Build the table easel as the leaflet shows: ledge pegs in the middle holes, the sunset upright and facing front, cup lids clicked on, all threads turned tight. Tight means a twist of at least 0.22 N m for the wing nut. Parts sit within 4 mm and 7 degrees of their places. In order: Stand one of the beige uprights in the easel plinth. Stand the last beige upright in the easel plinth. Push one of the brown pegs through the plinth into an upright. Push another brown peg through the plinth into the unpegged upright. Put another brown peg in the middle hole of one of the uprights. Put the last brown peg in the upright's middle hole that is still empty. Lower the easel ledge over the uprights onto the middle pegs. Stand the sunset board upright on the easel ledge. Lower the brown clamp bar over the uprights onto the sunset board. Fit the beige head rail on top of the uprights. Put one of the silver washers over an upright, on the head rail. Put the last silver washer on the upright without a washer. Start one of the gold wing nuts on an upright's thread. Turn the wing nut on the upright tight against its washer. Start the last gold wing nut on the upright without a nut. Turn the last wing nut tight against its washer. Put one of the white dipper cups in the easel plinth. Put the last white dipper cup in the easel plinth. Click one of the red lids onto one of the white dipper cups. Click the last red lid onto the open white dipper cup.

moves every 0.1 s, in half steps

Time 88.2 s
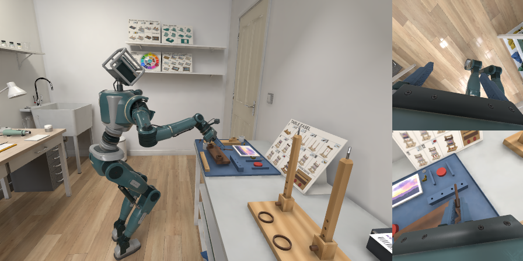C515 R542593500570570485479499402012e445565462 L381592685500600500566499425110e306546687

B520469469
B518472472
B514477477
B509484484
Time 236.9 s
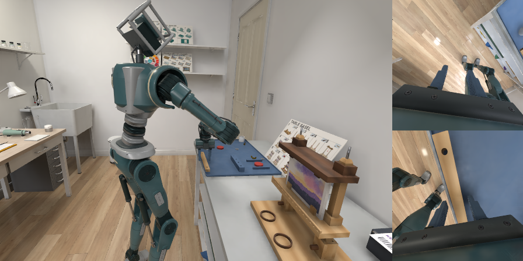C515 R515619518501600500600499510048e532553445 L436551610500600499563500422046e361505614

hold
hold
R500500500500500500460
R500500500500500500460
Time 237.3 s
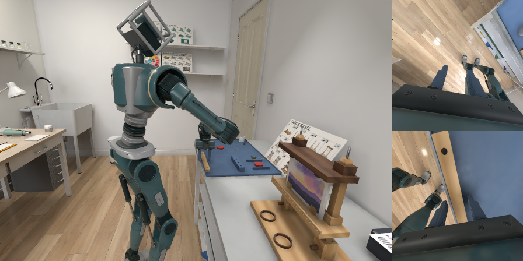C515 R515619518501600500600499510043e532553445 L436551610500600499563499422046e361505614

R500500500500500500460
R500500500500500500466
hold
hold
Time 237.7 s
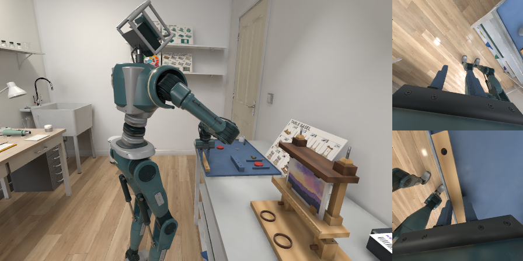C515 R515619518501600500600499509025e532553445 L436551610500600499563499422046e361505614

hold
hold
R500496500
R500490500
R500474500
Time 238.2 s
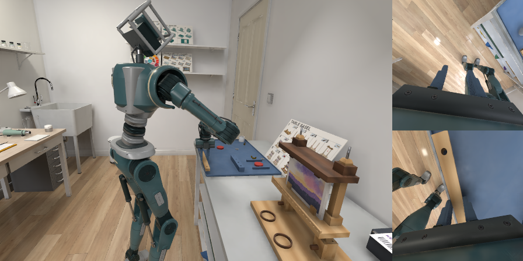C515 R515617518501600500600499510025e532553445 L436551610500600499563500422046e361505614

R501460496
R505452484
R513446467
R519444444
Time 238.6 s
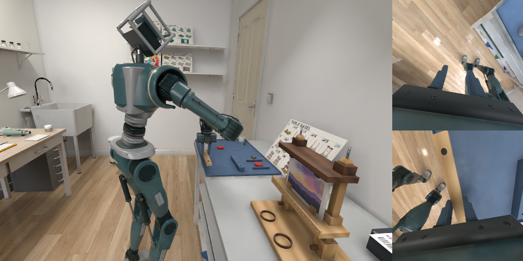C515 R517606512502600500600498510025e535548441 L436551610500600499563499422046e361505614

R525446423
R531446412497502500500
R533446409
R533446409
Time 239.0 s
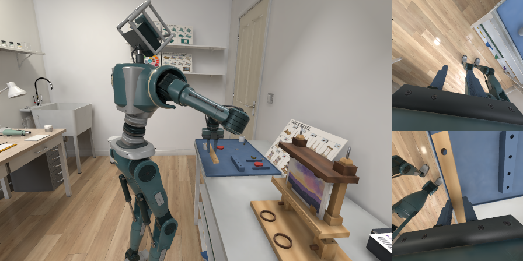C515 R524595493501600499600499509025e534534422 L436551610500600499563499422046e361505614

R532446408
R532444408500502500500
R533444409
R535446410
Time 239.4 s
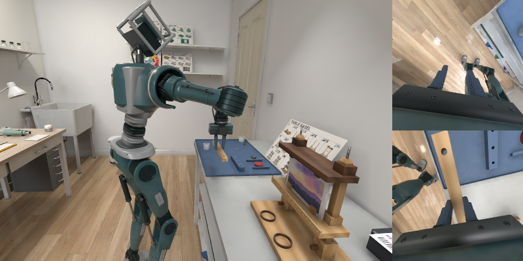C515 R531582473501600499600499508025e525514403 L436551610500600499563499422046e361505614

R535446410
R533446409
R535446408e416424454
R535446408500502500500
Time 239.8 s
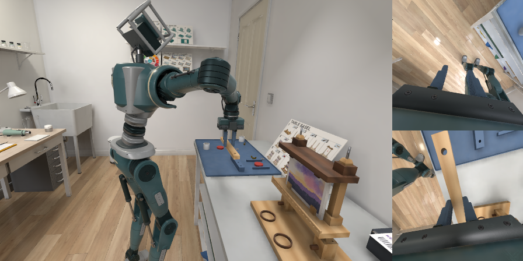C515 R538571454501600500600499508025e509494391 L436551610500600499563499422046e361505614

R535446408
R536446409
R536444409
R541446413
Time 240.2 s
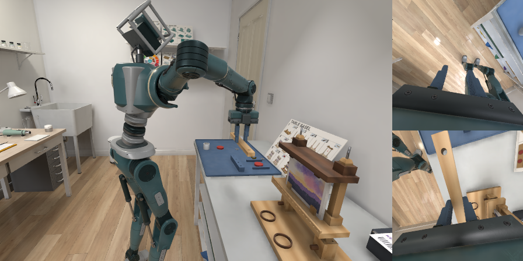C515 R546559434501600500600499507025e493484386 L436551610500600499563499422046e361505614

R545448414e469494494
R551450416499502502500e484500495
R557450418e501504498
R559450419
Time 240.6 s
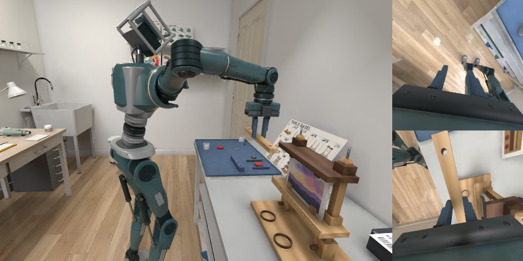C515 R556549418500600500600500506025e489484385 L436551610500600499563499422046e361505614

R559450419498500499500
R559452419
R559452419498502499500
R560450420
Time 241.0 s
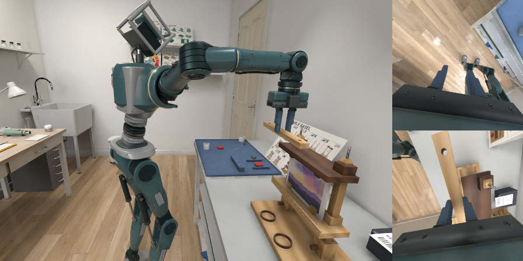C515 R570537398500600500600500505025e495485387 L436551610500600499563499422046e361505614

R560450420
R555454427
R548462436
R532474456
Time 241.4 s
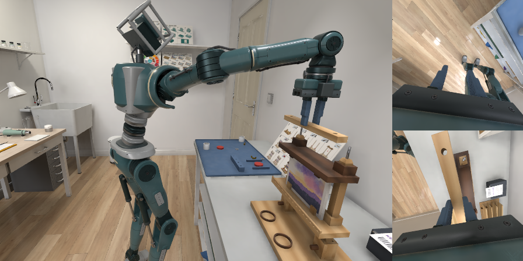C515 R581527383500600500600500505025e507488391 L436551610500600499563499422046e361505614

R519488476
R509494489
R502498497
hold
hold
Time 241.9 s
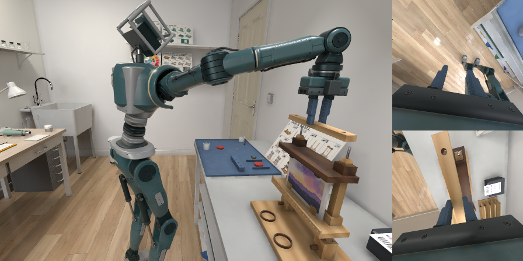C515 R583526381500600499600500505025e511489393 L436551610500600499563500422046e361505614

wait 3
R503502500
R507504501
R519506502500500503500e525500517
R527512501e536496526
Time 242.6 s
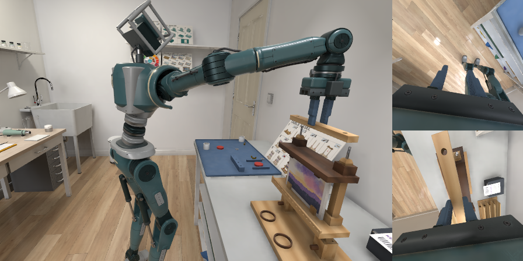C515 R585527381499600499600501505025e513489395 L436551610500600499563500422046e361505614

R526520500500502503500
R520520500500500503500
R513518500
R506516499500500500500
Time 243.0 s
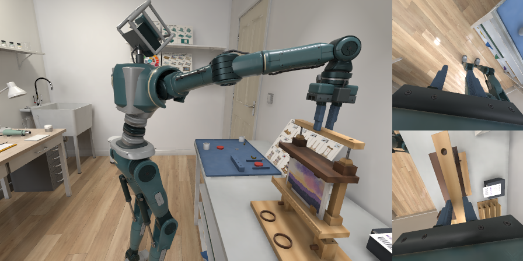C515 R589531381497600499600503505025e519490399 L436551610500600499563500422046e361505614

hold
R500504500
hold
hold
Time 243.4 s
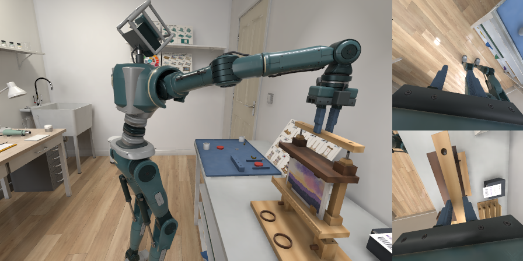C515 R589532381497600499600503505025e519491399 L436551610500600499563500422046e361505614

hold
R500500500
R500504500
R500512500
R500518500499500502500
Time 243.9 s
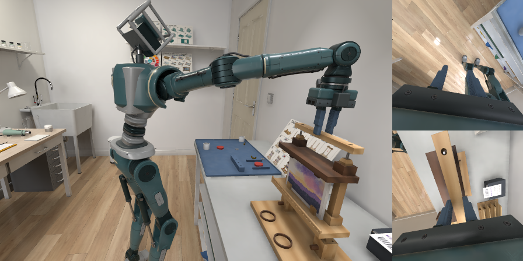C515 R589534381497600499600503504025e519492399 L436551610500600499563499422046e361505614

R501522498
R502522501
R502518501
R500514500
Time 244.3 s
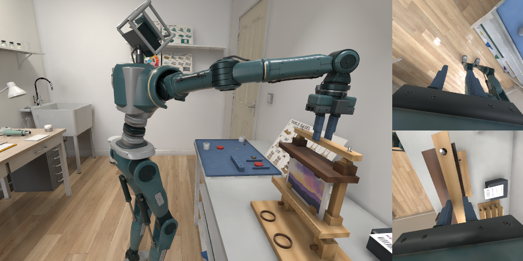C515 R590539381497600499600504505025e519494398 L436551610500600499563500422046e361505614

R498510499
R500504500
hold
hold
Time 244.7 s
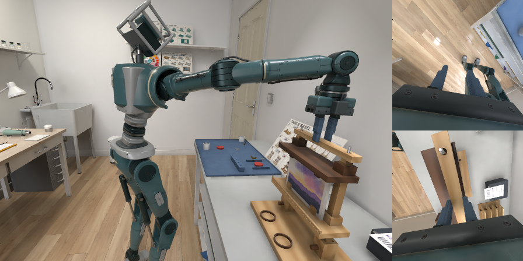C515 R590539381497600499600503505025e519494398 L436551610500600499563499422046e361505614

R500502500500500500520
R500500500
R500496500
R500490500
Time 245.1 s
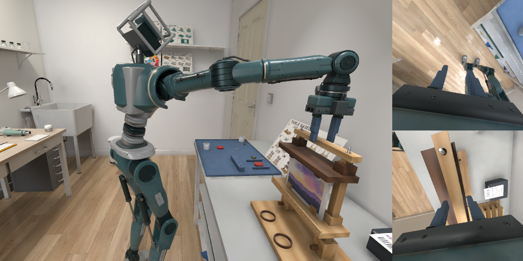C515 R590539381497600499600503505044e519494398 L436551610500600499563500422046e361505614

R500478500
R500468500
R500462500
R500464500
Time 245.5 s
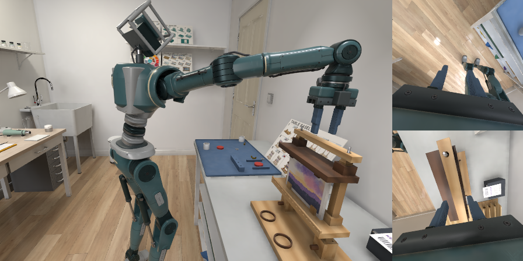C515 R590532381497600499600503504045e519491399 L436551610500600499563500422046e361505614

R500476500
R500486500
hold
hold
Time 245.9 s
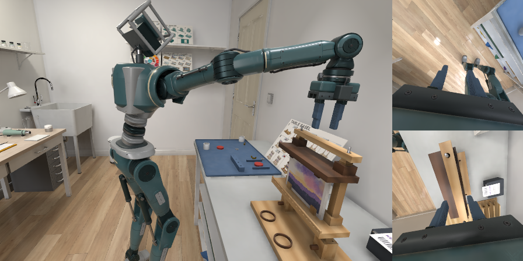C515 R590529381497600499600503504045e520488401 L436551610500600499563500422046e361505614

hold
B500500503
B501501513
B503503527
B505505541
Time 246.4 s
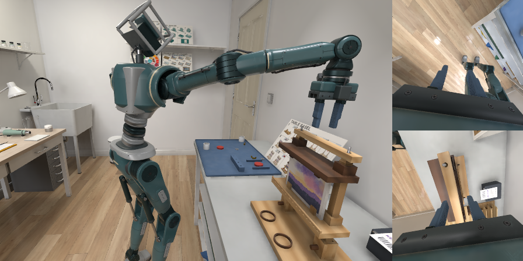C515 R594529388497600499600503508045e524488405 L432551610500600499566500425046e357505612

R500498503 B507506553
B508507563
B508508569
B508509572
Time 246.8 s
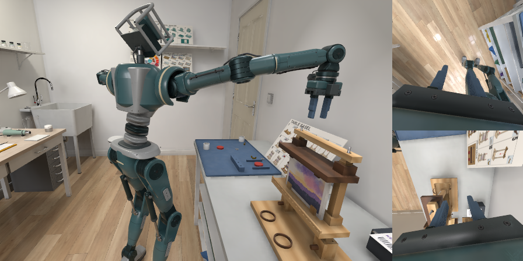C515 R611529425497600498596503526045e539488429 L411551615500600499578500438046e337505602

B508509573
B508508570
B508507564
B507507556
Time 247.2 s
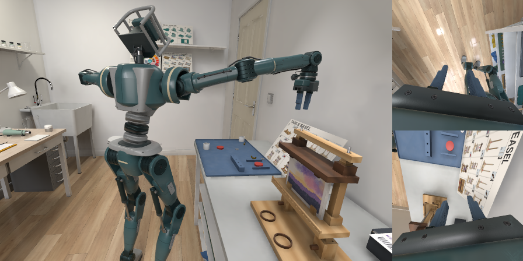C515 R621529471497600497589503546045e550488460 L386551614500600499590499456046e316505587

B505506545
B503504532
B502502518
hold
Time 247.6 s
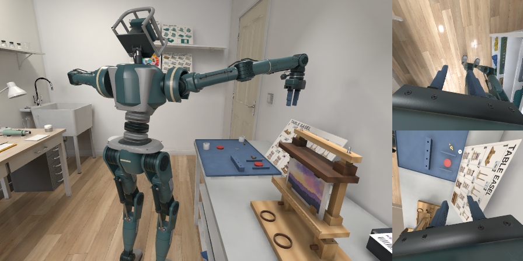C515 R622529494498600497583503555045e552488476 L373551612500600499594499465046e307505577

hold
hold
hold
hold
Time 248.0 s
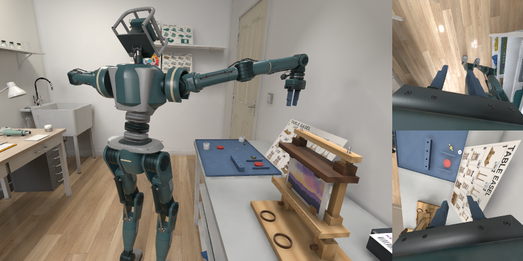C515 R622529494498600497583503555045e552488475 L373551612500600499594499465046e307505577

hold
R500506500500498500500
R498514503500494500500
R494536511500488500500
R491558521500480500500
